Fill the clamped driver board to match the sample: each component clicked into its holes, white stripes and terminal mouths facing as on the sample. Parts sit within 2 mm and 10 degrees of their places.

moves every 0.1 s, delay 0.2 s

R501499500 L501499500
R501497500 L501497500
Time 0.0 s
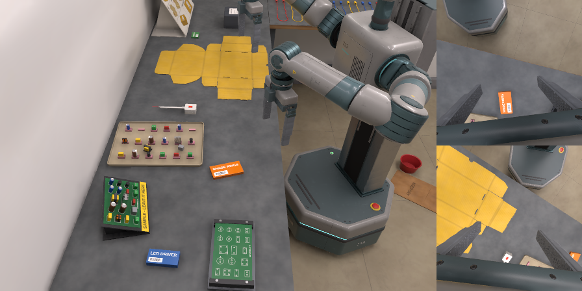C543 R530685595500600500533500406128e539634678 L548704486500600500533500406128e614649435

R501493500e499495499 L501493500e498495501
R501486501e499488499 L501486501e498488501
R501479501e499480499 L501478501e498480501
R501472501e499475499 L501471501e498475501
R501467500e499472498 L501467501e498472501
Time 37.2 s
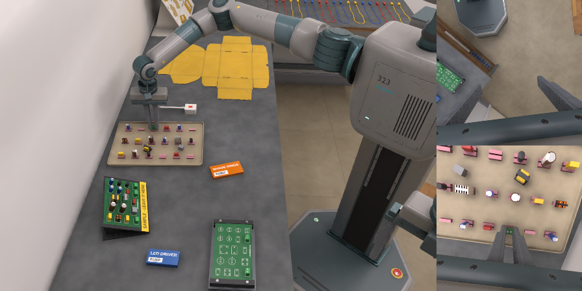C543 R439745536500600500400500500015e507645576 L588661335500600500573500432128e671606320

R503461499
R505450495500502500500
R513446483500507500500e508502507
R524450467500513500500e504503504
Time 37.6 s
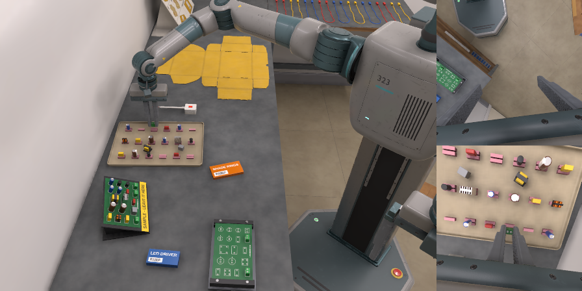C543 R439739535500600500400500500015e509645578 L588661335500600500573500432128e671606320

R536465451500519500500
R544480441500523499500
R548492436500525499500
R549497434500526499500
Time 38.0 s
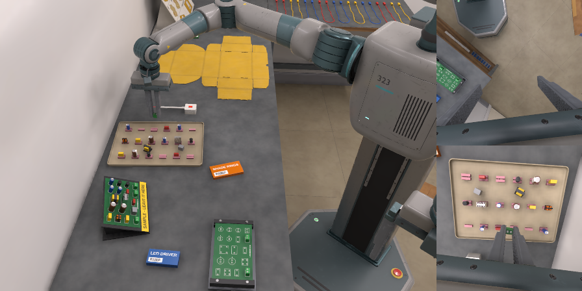C543 R443724529499600500400499509015e512646580 L588661335500600500573500432128e671606320

R550499434500526499500
R550498433499526499500
R550498433499526499500
R550498432499526499500e471488461
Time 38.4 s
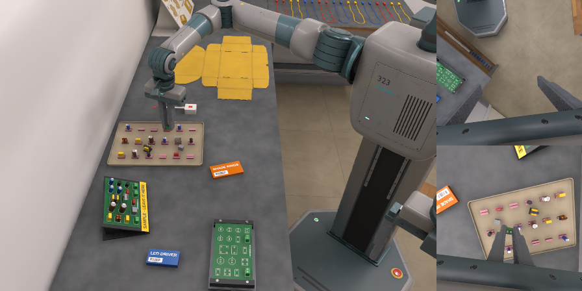C543 R460721506499600501408499539015e507644576 L588661335500600500573500432128e671606320

R550499433499526499500e468484454 Le499499500
R549498433499526499500
R549498434499526500500
R549497434499526500500
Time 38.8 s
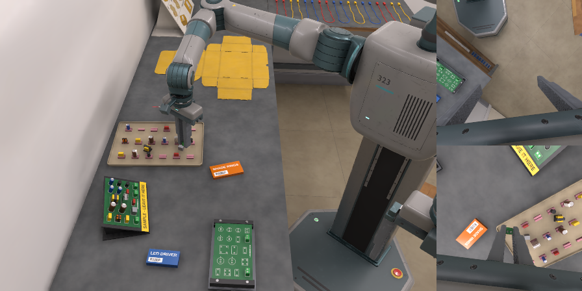C543 R476721484500600501424499564015e498640565 L588661335500600500573500432128e671606320

R550498434499526500500e470485429
R550498434499526499500e473485423
R549498434500526499500
R549498434500526499500
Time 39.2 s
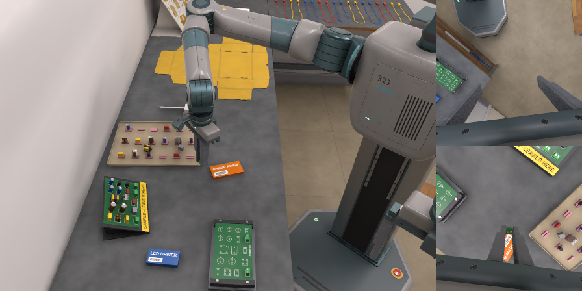C543 R491720462499600501446499584015e488635545 L588661335500600500573500432128e671606320

R549498434499526500500
R548499435499526500500e493494412
R546504439499525500500e498497416
R542512444499522499500e502502423
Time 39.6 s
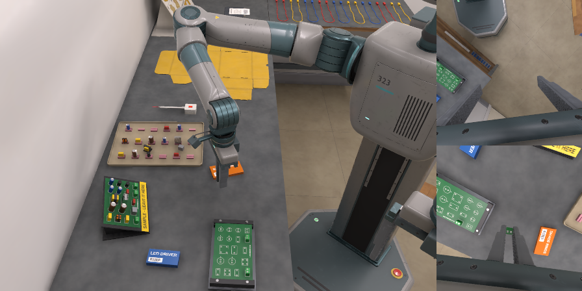C543 R505720443500600501469499595015e481631518 L588661335500600500573500432128e671606320

R533523456499518499500
R524532468499513500500
R514537482499508500500
R508536491
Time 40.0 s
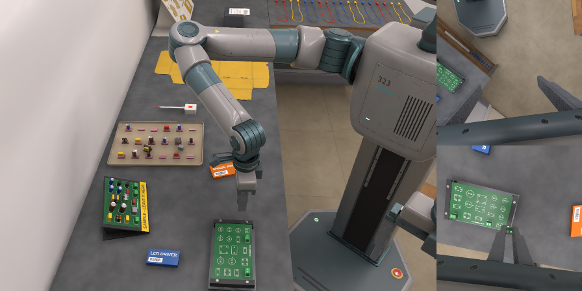C543 R520723421500600501498499600015e481631492 L588661335500600500573500432128e671606320

R504530497
R502523500
R501514501
hold
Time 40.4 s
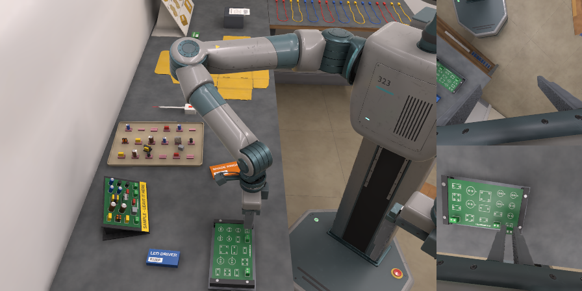C543 R524735416500600501505499600015e482639484 L588661335500600500573500432128e671606320

hold
hold
hold
hold
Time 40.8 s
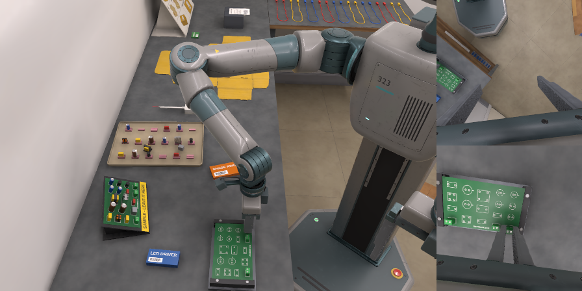C543 R524739416500600500505500600015e482641483 L588661335500600500573500432128e671606320

hold
R500500501
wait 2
R499500501
R499501501
R499503501
R500504501
hold
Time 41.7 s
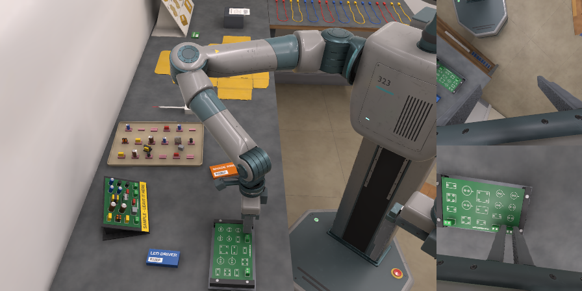C543 R524739416500600500505500600015e481641484 L588661335500600500573500432128e671606320

hold
R501499501
R501498501
R501498500
hold
R501500500
R501502500
R501503501
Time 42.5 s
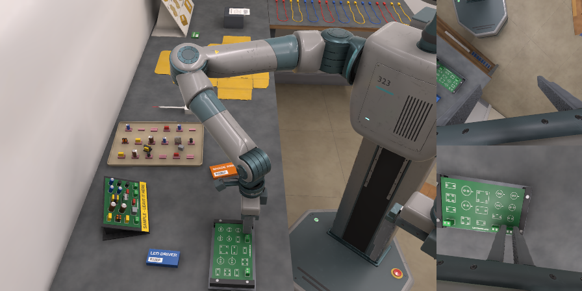C543 R524740416500600500505500600015e481642483 L588661335500600500573500432128e671606320

hold
hold
hold
R501502501
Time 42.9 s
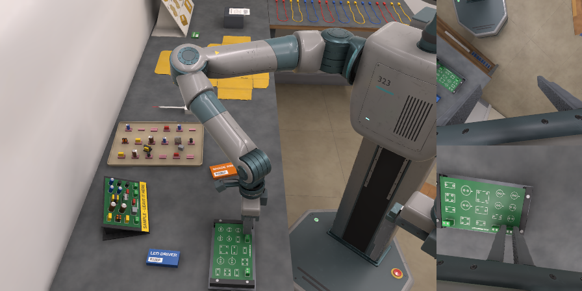C543 R524741416500600500505500600015e482642483 L588661335500600500573500432128e671606320

R501505501
R501507500e501504496
R501509501e501504496
R500510501
R500508501
R500503501
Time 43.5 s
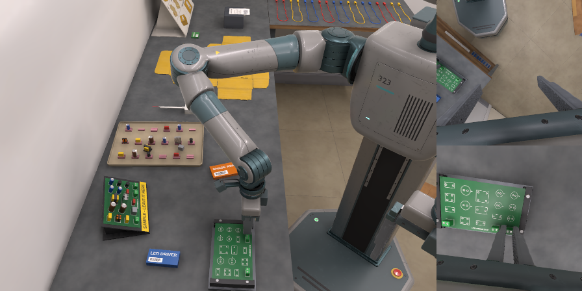C543 R524741416500600500505500600015e482642483 L588661335500600500573500432128e671606320

R500498501
hold
R500497501
hold
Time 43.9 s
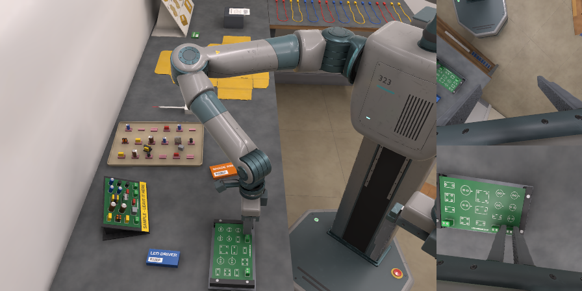C543 R524741416500600500505500600015e482642483 L588662335500600500573500432128e671606320

hold
hold
hold
R501497501500500500510
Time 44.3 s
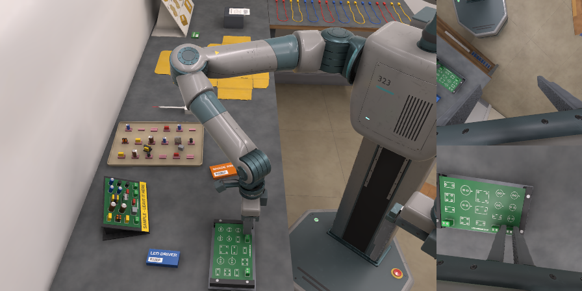C543 R524741416500600500505500600015e482642483 L588661335500600500573500432128e671606320

R501497501500500500506
hold
hold
R500496501
R500487501
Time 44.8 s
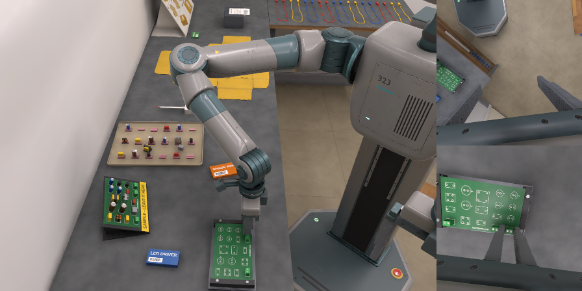C543 R524740416500600500505500600021e482642483 L588661335500600500573500432128e671606320

R500475500
R501463501e500476503
R496454507500496500508
R488449519500489500500
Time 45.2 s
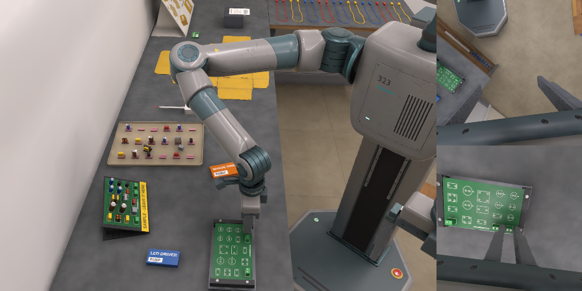C543 R524737416500600500505500600021e481640484 L588661335500600500573500432128e671606320

R476456535500481500500
R465473550500473500500
R457489560500467500500
R454499564500464500500e503504583
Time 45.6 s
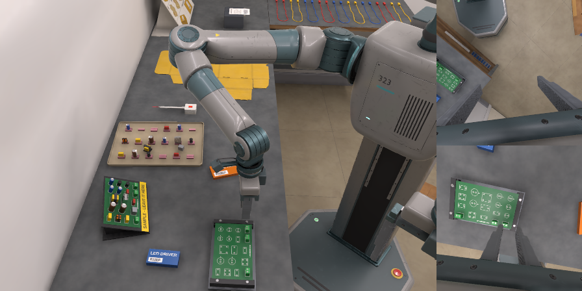C543 R521724419500600500499500600029e481630492 L588661335500600500573500432128e671605320

R453502566500463500500e509506582
R454502566500463501500e514507580
R454502566501463501500
R454502565501463501500
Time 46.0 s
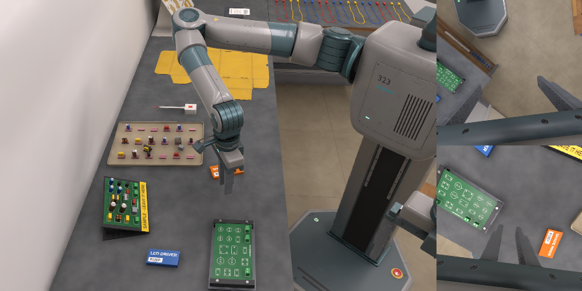C543 R506720441501600499458501591029e481631520 L588661335500600500573500432128e671606320

R454502565501463500500
R454502565501463500500
R454502566500463501500
R454502566500463501500
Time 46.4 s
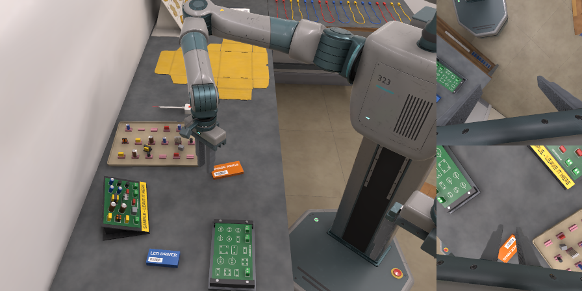C543 R490721462500600500425501566029e488635545 L588661335500600500573500432128e671606320

R456506564500465501500
R459512559501467501500
R466523549501472501500
R474534536501479501500
